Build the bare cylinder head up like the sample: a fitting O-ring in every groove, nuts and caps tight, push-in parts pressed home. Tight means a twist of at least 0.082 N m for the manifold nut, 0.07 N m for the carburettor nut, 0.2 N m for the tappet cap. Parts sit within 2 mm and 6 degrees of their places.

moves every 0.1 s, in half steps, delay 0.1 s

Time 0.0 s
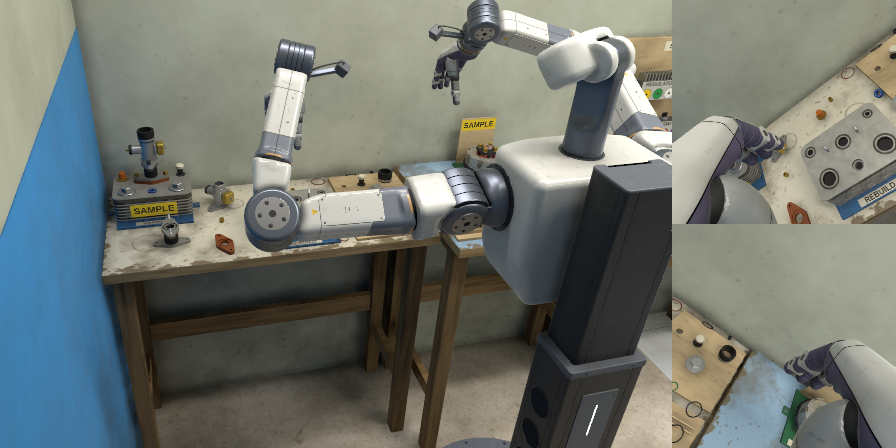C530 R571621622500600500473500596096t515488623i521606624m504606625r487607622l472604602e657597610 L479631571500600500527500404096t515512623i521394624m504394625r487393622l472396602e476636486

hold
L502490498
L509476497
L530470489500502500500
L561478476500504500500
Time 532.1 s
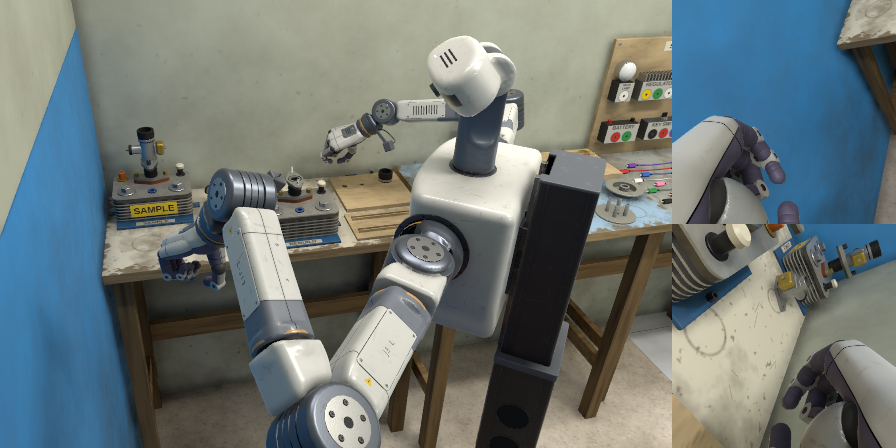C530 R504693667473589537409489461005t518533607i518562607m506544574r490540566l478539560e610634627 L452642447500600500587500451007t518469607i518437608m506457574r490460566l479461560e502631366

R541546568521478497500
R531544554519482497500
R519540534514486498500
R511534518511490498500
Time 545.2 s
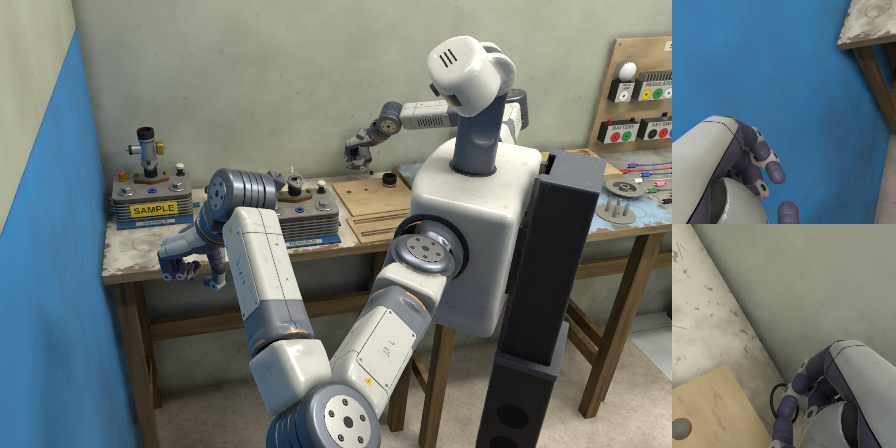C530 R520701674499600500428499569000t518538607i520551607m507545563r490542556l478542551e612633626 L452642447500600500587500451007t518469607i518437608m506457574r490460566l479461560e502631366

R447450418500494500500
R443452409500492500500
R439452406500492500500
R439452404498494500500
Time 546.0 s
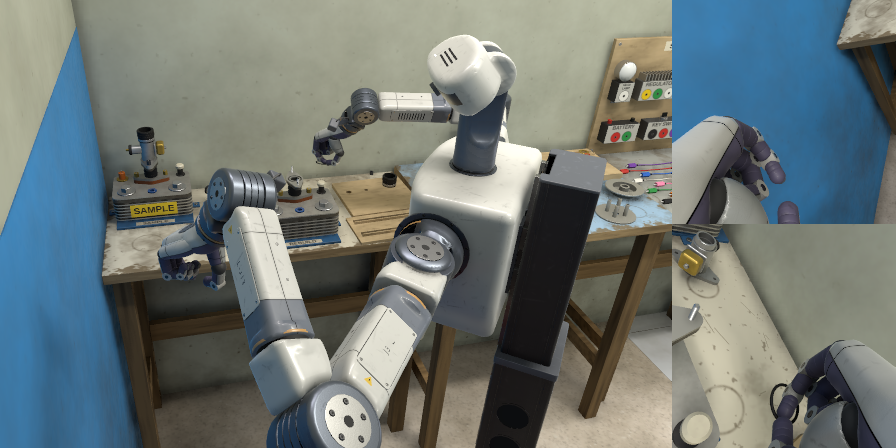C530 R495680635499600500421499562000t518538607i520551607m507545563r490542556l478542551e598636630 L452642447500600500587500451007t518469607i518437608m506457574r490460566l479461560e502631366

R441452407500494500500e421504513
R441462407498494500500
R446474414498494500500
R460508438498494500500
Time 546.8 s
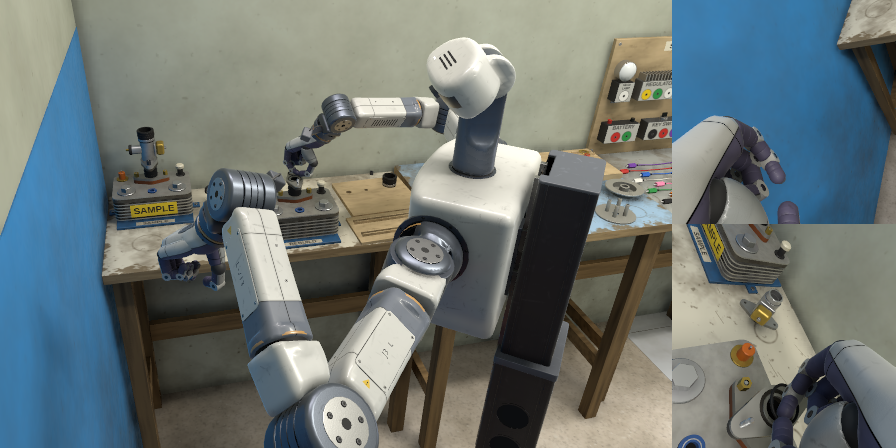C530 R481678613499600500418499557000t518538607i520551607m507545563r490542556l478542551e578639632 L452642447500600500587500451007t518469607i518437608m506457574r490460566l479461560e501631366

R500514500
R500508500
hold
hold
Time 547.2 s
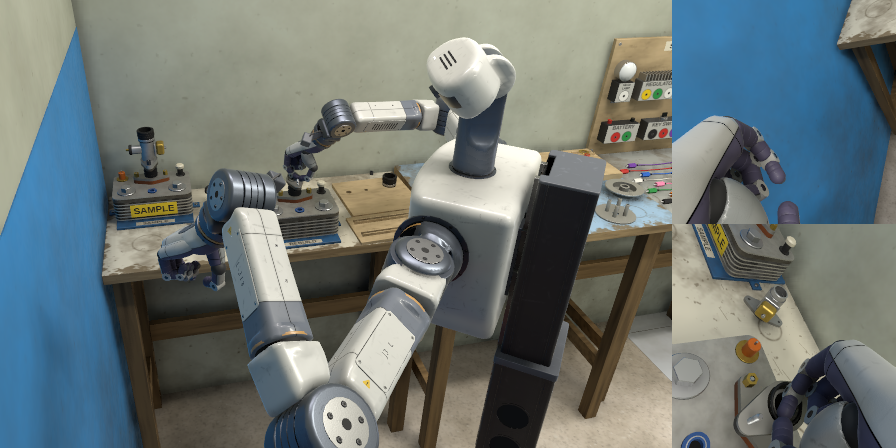C530 R481681613500600500417500556000t518538607i520551607m507545563r490542556l478542551e578640632 L452642447500600500587500451007t518469607i518437608m506457574r490460566l479461560e501631366

hold
Rt501505497i500498499
Rt500502499i500499500
Rt500499500i500501500
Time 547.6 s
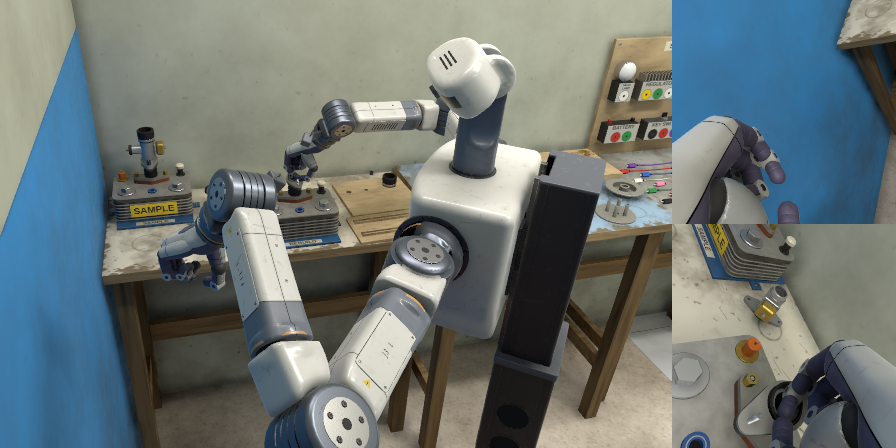C530 R481681613500600500417500556000t518538607i520551607m507545563r490542556l478542551e578640632 L452642447500600500587500451007t518469607i518437608m506457574r490460566l479461560e501631366

Rt500496500i500503500
Rt500494501i500506500
Rt500496500i499508500m500499505r500499502l500498503
Rm500500506r500498506l500499503
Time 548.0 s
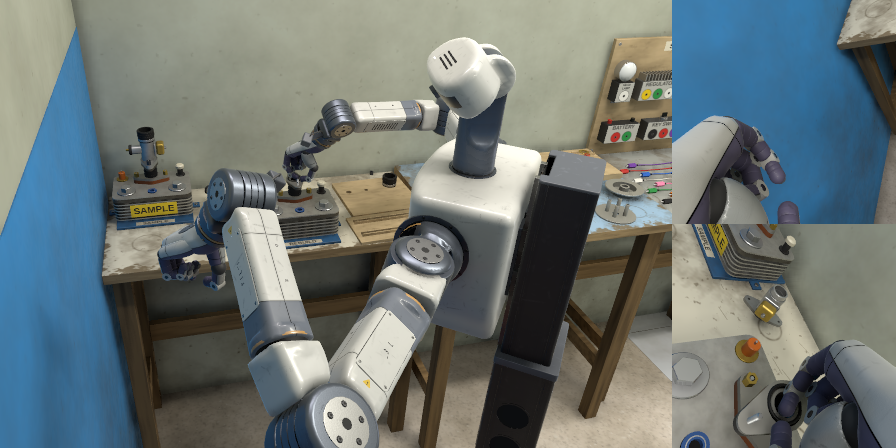C530 R481681613500600500417500556001t518534607i520555607m507545563r490542556l478542551e578640632 L452642447500600500587500451007t518469607i518437608m506457574r490460566l479461560e501631366

Ri499504501m500500506r500500505l501498505
R500498500m499500506r500499503l501500503
R500486500r500500502l500500503
R500474500m500499504r500500502l500500502
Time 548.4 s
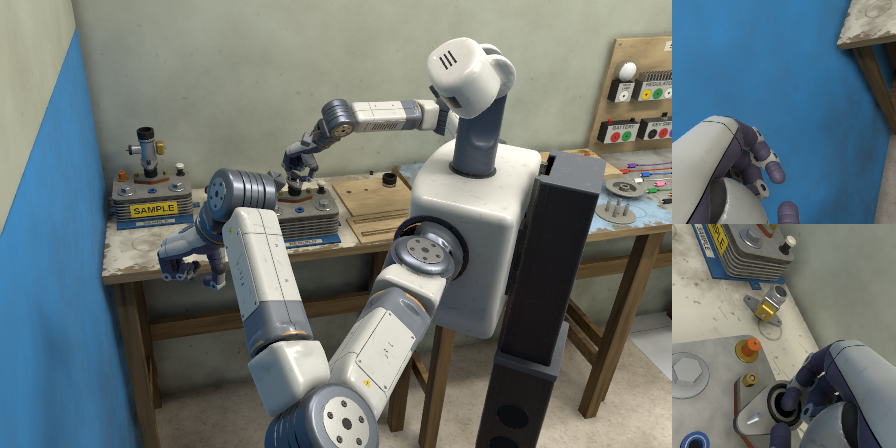C530 R481681613500600500417500556004t518533607i518561608m506544572r490541562l479540556e578640632 L452642447500600500587500451007t518469607i518437608m506457574r490460566l479461560e501631366

R500464500m500500501r500500502
R500464498m500500501r500500502l500500501
R498474500r500500502l500500501
Rr500500502
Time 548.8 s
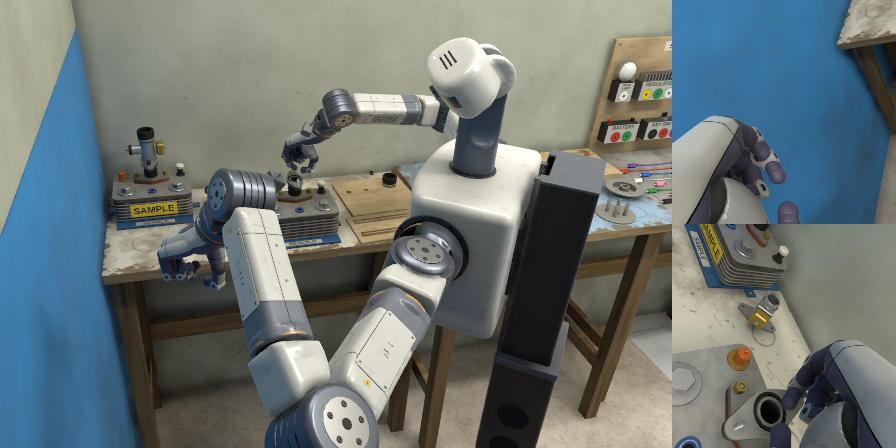C530 R481674613499600500417499556004t518533607i518561608m506544574r490541564l478540558e578638632 L452642447500600500587500451007t518469607i518437608m506457574r490460566l479461560e501631366

R500500500
Rl501499501
hold
R498492502t499488500i498512500
R495480503500502502500t498484500i498516499
R478476510497506504500t498488500
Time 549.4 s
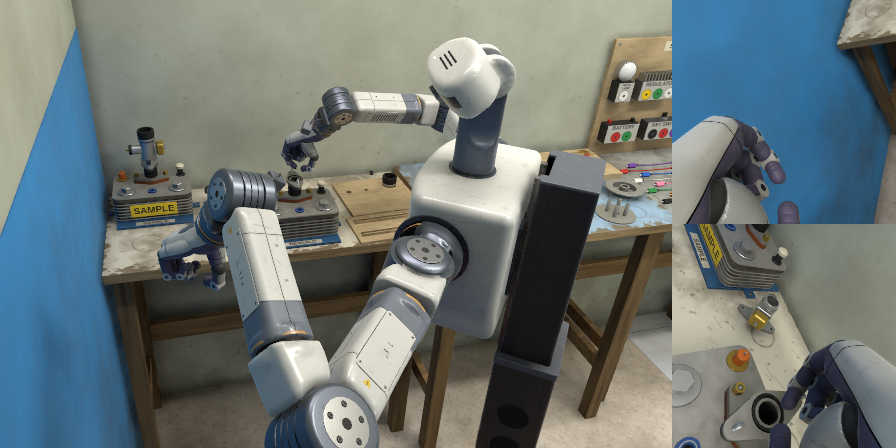C530 R481673613500600500417500556008t518530607i518563608m506544574r490541566l479539560e577638632 L452642447500600500587500451007t518469607i518437608m506457574r490460566l479461560e501631366

R455486523495508507500t499494500
R431504535492512509500t500498500
R413522544490514510500e446512493
R405532547490516512500e439512489
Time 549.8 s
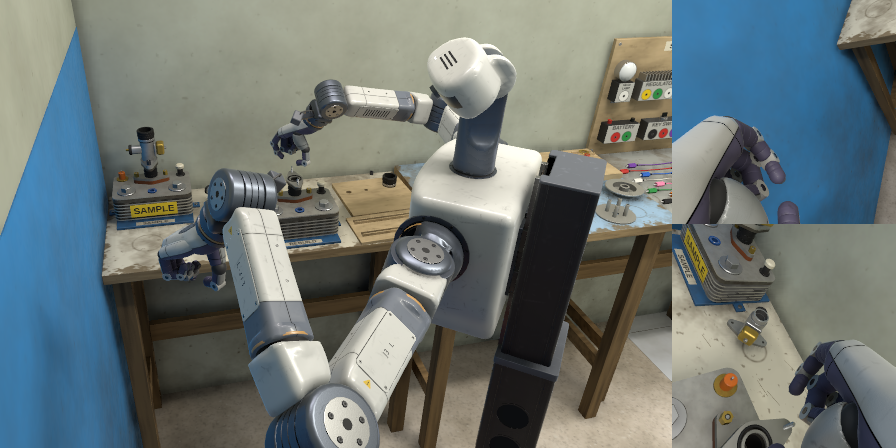C530 R473670617495600497421498561027t516518607i516577607m506544574r490541566l479539560e572638632 L452642447500600500587500451007t518469607i518437608m506457574r490460566l479461560e501631366

R402536548490516512500
R400536550489518514500
R400536550487518514500
R400536550488516512500
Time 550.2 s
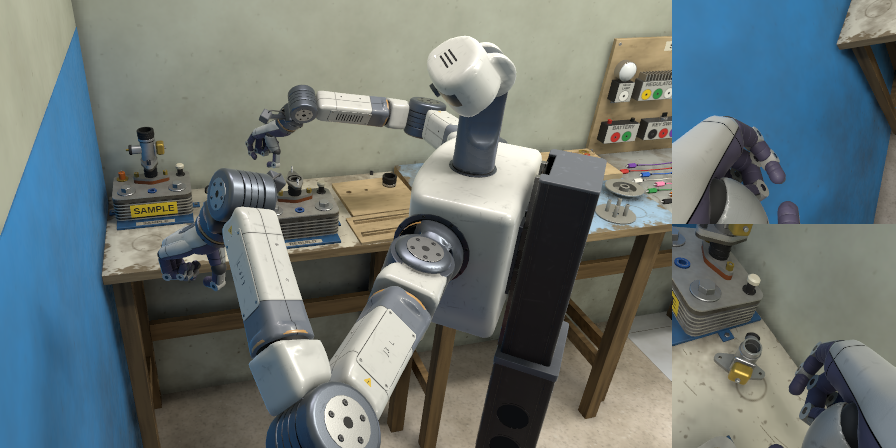C530 R453677626487599490428498570028t516517607i516577607m506544574r490541566l479539560e559642629 L452642447500600500587500451007t518469607i518437608m506457574r490460566l479461560e502631366

R402538548488516512500
R411540544490516512500
R425540538490514510500
R447540527492510509500
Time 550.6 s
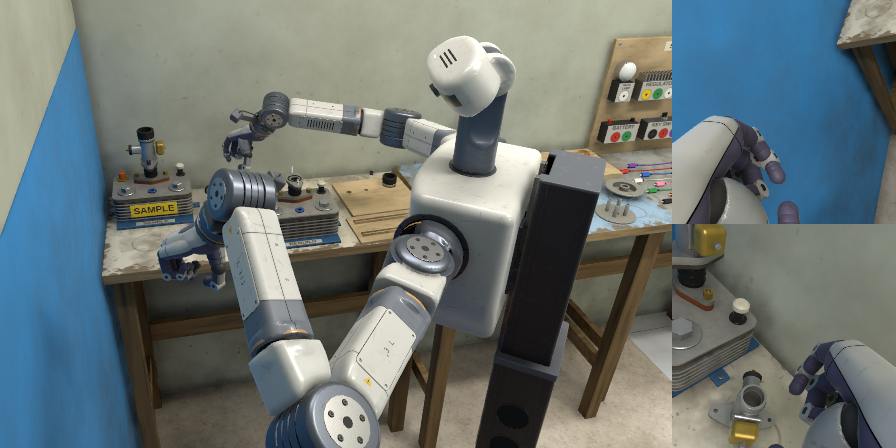C530 R431685636477596482437499578028t516517607i516577607m506544574r490541566l479539560e540648620 L452642447500600500587500451007t518469607i518437608m506457574r490460566l479461560e502631366

R469536517495508505500e471508481
R485528507497506504500
hold
R500504500
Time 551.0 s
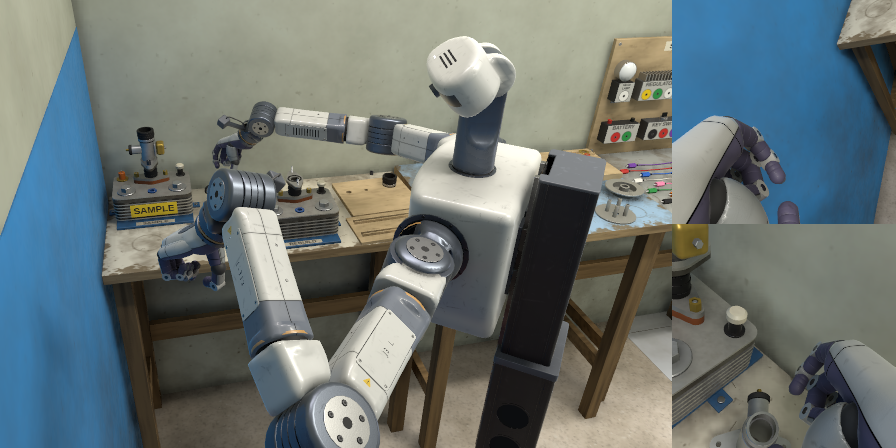C530 R425691639473594480441500581028t516517607i516577607m506544574r490541566l479539560e535649617 L452642447500600500587500451007t518469607i518437608m506457574r490460566l479461560e502631366

hold
hold
R496516497
R493532495
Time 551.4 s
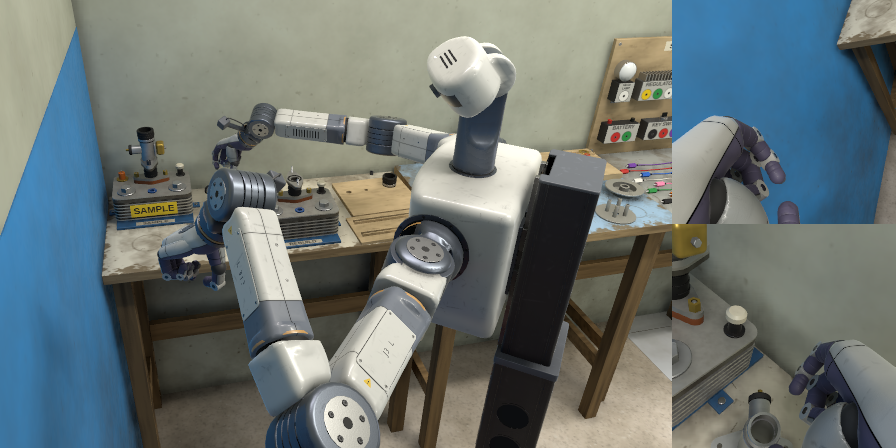C530 R425692639472594480442500581028t516517607i516577607m506544574r490541566l479539560e535649617 L452642447500600500587500451007t518469607i518437608m506457574r490460566l479461560e502631366

R491542492
R491540494500502500500
R495534495
R497520495
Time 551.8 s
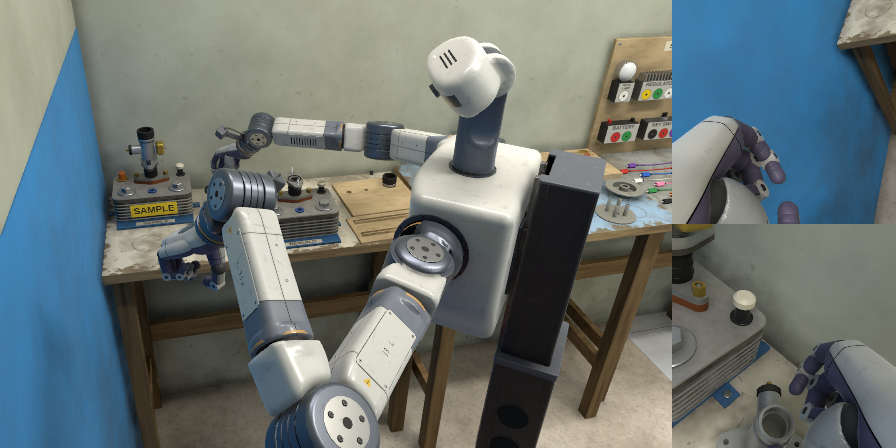C530 R423699638473594480442500581028t516517607i516577607m506544574r490541566l479539560e534652615 L452642447500600500587500451007t518469607i518437608m506457574r490460566l479461560e502631366

R498510498
hold
hold
hold
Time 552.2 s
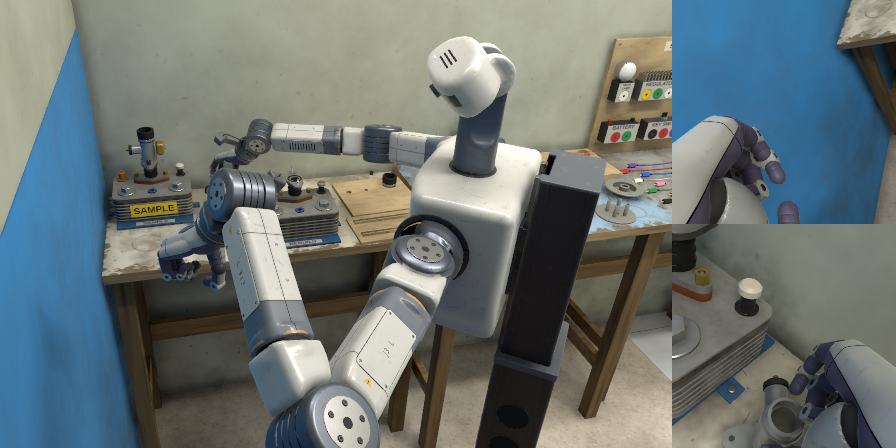C530 R423702638472594480442500582028t516517607i516577607m506544574r490541566l479539560e533654615 L452642447500600500587500451007t518469607i518437608m506457574r490460566l479461560e502631366

Rt501506500i500495501
hold
Ri500495500
Ri501495500
Rt500499500i501495500
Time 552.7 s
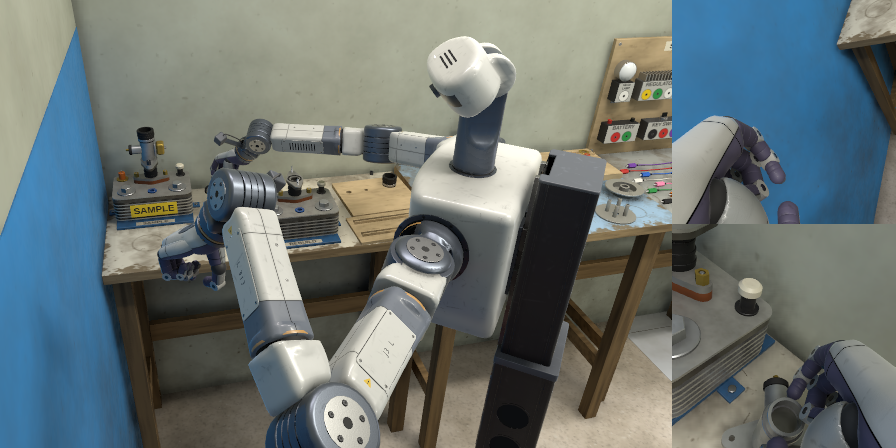C530 R423702638473594480442500582020t517523607i517571608m506544574r490541566l479539560e533654615 L452642447500600500587500451007t518469607i518437608m506457574r490460566l479461560e502631366

Rt499496500i500495500
Rt500501499i500498499
R500500500t500508497i501493496m500500498r500500498l500500498
Rt501515495i502488494m500500497r500500497l501500497
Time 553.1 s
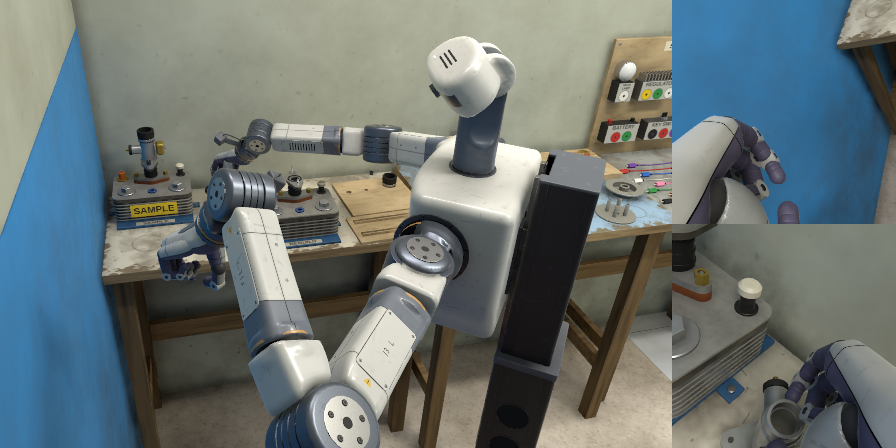C530 R423702638473594480442500582020t517521607i517568608m506544574r490541566l479539560e533654615 L452642447500600500587500451007t518469607i518437608m506457574r490460566l479461560e502631366

Rt501516495i503485493m500500497
Rt501516494i503483492m500500497r500500497l501501497
Rm500500497r500500497
Rm500500497l500500498
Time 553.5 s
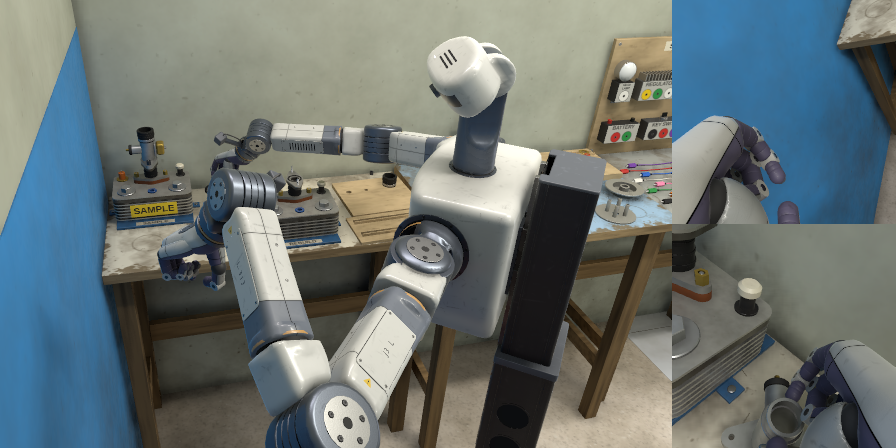C530 R423702638473594480442500582019t517522607i517568608m506544570r490540562l479540556e533654615 L452642447500600500587500451007t518469607i518437608m506457574r490460566l479461560e502631366

Rm500500497r500500497l500500498
hold
R500500500m500500497r500501497l500501498
R500494500
R500488500m500500497r500501498l500501498
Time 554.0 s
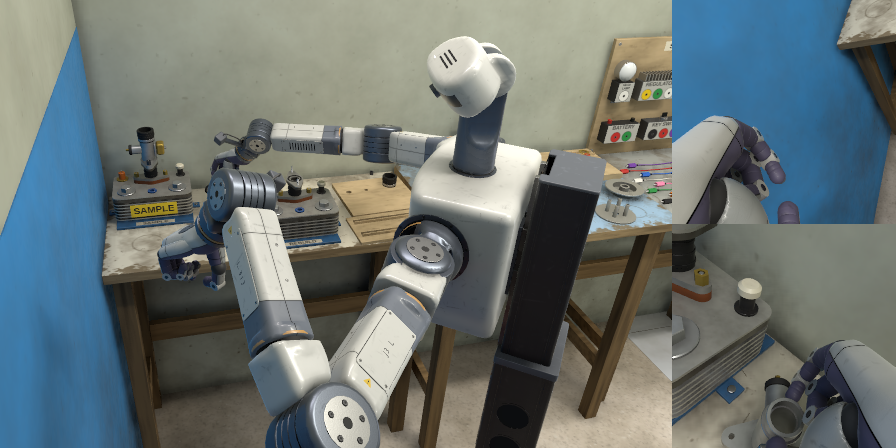C530 R423702638473594480442500582019t517523607i517568608m506544566r490541558l479540553e533653615 L452642447500600500587500451007t518469607i518437608m506457574r490460566l479461560e502631366

R500480500
R500474500
R500472500t500517493m500501499r499501499l500501499
R502472500
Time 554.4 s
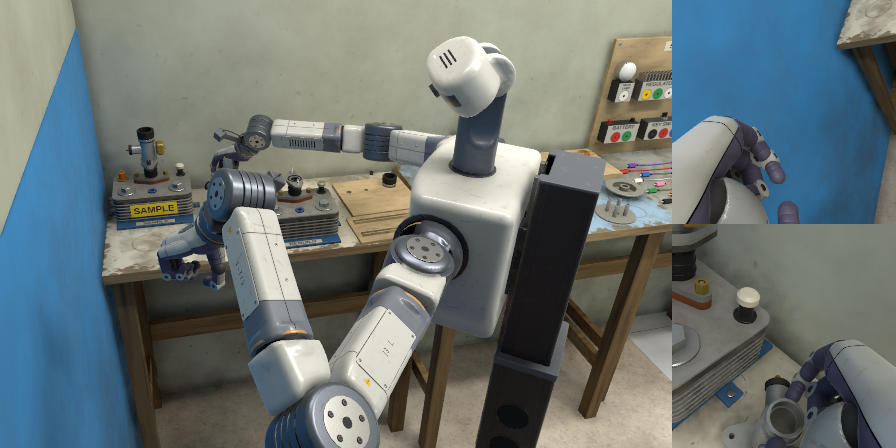C530 R423698638473594480442500582019t517522608i517568608m506544563r490541557l478541551e533652615 L452642447500600500587500451007t518469607i518437608m506457574r490460566l479461560e502631366

R502480500
hold
hold
hold
R502486498500496500500
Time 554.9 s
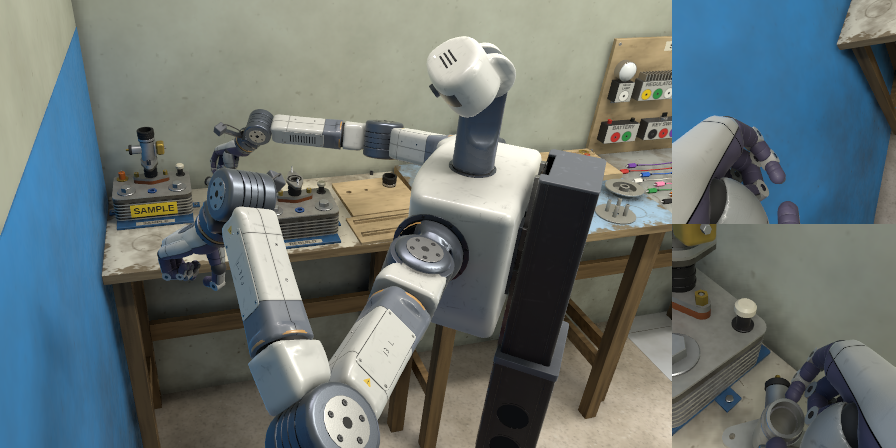C530 R423695638473594480442500582019t517522608i517568608m506545563r490542556l478542551e534651616 L452642447500600500587500451007t518469607i518437608m506457574r490460566l479461560e502631366

R505472497500490498500
R515454494502484498500
R529444487502478498500e532474526
R548436480502472498500
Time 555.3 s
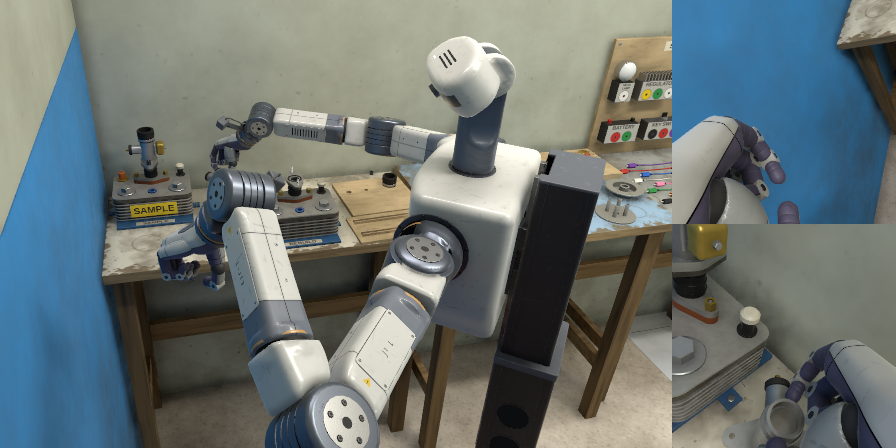C530 R425689637475595479436500577019t517522608i517568608m506545563r490542556l478542551e535649617 L452642447500600500587500451007t518469607i518437608m506457574r490460566l479461560e502631366

R564436472501466496500
R576438469501464496500
R581440465501462496500
R585444464498462498500
